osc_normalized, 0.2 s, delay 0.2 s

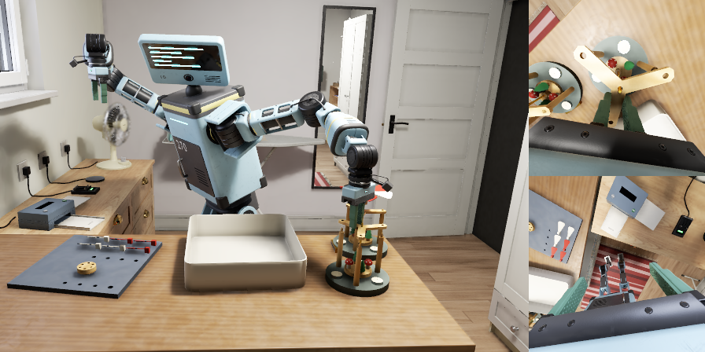R 412 -132 490, 0 0 -100, 0 -100 0, 110. L -81 798 188, 0 1 -100, 98 18 0, 21. Base. Camera 871 1632 666, -56 -78 -27, -82 58 3

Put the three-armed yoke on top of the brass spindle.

[0.000, 0.000, 0.000, 0.000, 0.000, 0.000, -1.00, -0.001, 0.000, -0.026, 0.000, 0.000, 0.000, 1.00, 0.000, 0.000, 0.000]
